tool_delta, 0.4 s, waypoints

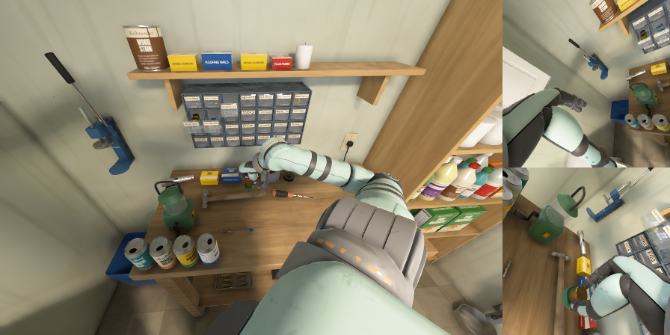R -9 440 438, 6 99 15, -85 -3 53, 10, tips 13 23 104, 13 55 105, 5 37 53. L -213 45 109, 0 100 0, 76 0 -65, 81, tips 13 10 103, 18 -89 104, 3 -89 105. Camera 671, 0 65 76, 100 0 0

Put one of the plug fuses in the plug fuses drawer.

R492596385498495510490t500508498i501491498m500500501 L500499500500500500500
